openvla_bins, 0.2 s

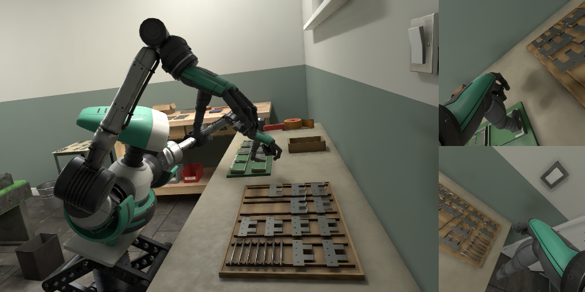R 8 -30 638, 12 96 25, 97 -6 -22, 96, tips 15 -12 123, 21 106 124, 4 106 125, -13 107 122, -28 104 102. L 187 62 1253, 15 96 22, -97 10 21, 33, tips 15 -14 109, 16 -80 109, 6 -44 74, -10 -40 66, -22 -39 59. Base. Camera 1304, -13 -96 -25

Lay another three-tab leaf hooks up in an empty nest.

128 128 128 128 128 128 255 128 128 128 128 128 128 128 128 128 128 128 128 128 128 128 128 137 95 128 128 127 88 128 128 128 128 128 128 128 128 128 128 128 128 128 128 128 128 128 128
